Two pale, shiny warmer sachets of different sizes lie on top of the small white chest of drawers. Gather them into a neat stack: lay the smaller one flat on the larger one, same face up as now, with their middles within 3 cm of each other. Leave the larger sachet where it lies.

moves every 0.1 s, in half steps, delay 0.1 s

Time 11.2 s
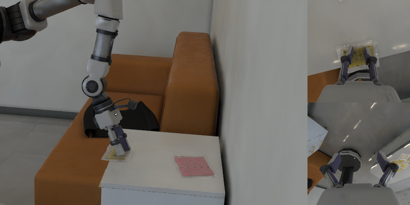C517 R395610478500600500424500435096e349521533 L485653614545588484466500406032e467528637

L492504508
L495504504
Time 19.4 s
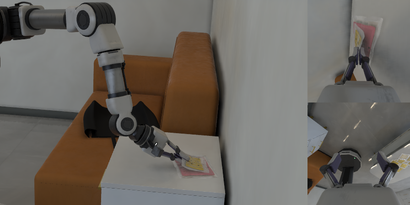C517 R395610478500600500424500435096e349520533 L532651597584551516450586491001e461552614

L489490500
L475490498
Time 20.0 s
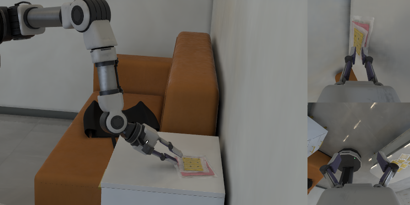C517 R395610478500600500424500435096e349520533 L525649596584551516449586491016e457549611

L441430491498500501540
L448422492498500501540
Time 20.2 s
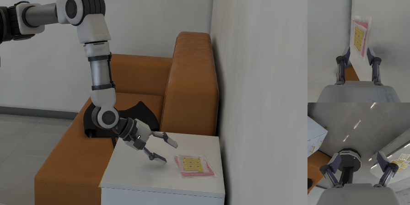C517 R395610478500600500424500435096e349520533 L518644595585551515450586491055e454544609

L456428495500498500532
L475454498
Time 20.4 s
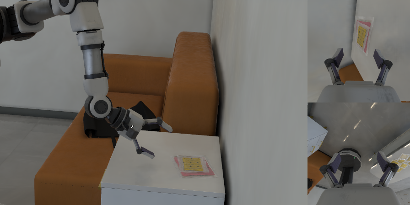C517 R395610478500600500424500435096e349520533 L514638594584552515449586491083e449536608

L488480499
hold
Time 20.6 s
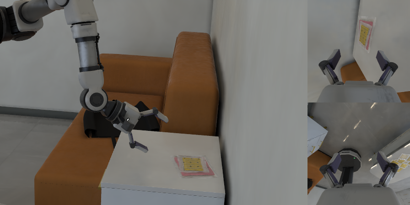C517 R395610478500600500424500435096e349520533 L511632594584551515450586491096e445531608

L501498502
hold
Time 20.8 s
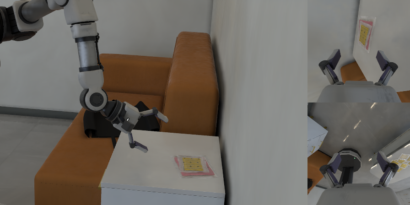C517 R395610478500600500424500435096e349520533 L511632594584551516449586490096e445531608

hold
hold
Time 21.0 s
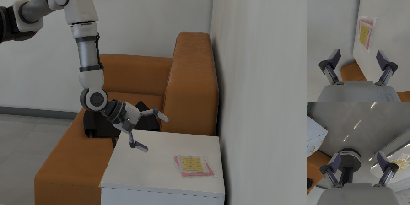C517 R395610478500600500424500435096e349520533 L511632594584551516449586490096e445531608

hold
hold
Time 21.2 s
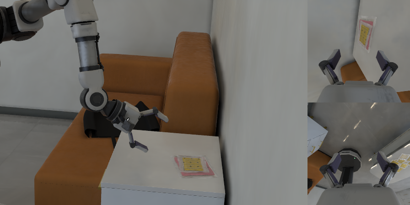C517 R395610478500600500424500435096e349520533 L511632594584551516449586491096e445531608

hold
hold
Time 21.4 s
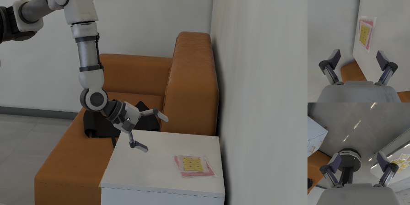C517 R395610478500600500424500435096e349520533 L511632594584551516449586491096e445531608

hold
hold
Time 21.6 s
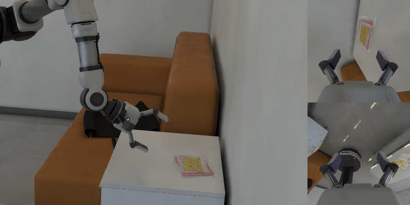C517 R395610478500600500424500435096e349520533 L511632594584551516449586491096e445531608

done
